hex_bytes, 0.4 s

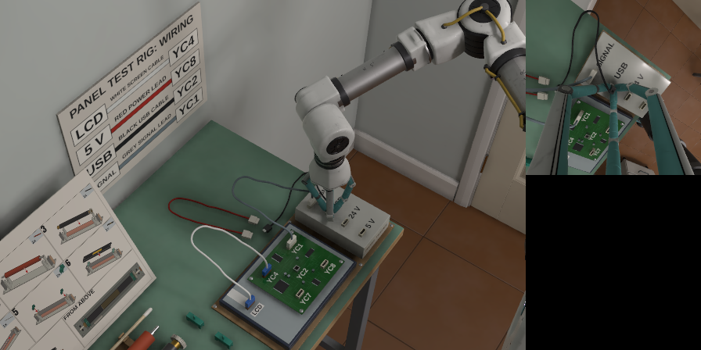R 152 1367 1012, 8 99 11, 83 -1 -55, 5, tips 0 -12 197, 6 4 200, -6 4 201. Base. Camera 1437, 0 78 63, 100 0 0

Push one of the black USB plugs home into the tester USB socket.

8037F67F98037F6855FFF8008008007FC8167F880E8137E1800800800
